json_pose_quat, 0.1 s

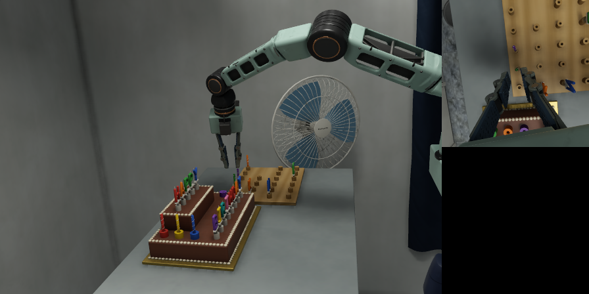R 670 -157 121, 4 -29 -96, -99 -16 1, 24. Base. Camera 302 1108 539, 29 -92 -27, -96 -28 -8
{"arm": {"position": [0.670, -0.157, 0.121], "rotation": [0.099, 0.752, -0.642, 0.112], "gripper": 0.024}, "base": [0.000, 0.000, 0.000]}

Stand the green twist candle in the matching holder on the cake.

{"arm": {"position": [0.671, -0.170, 0.111], "rotation": [0.100, 0.752, -0.641, 0.115]}}
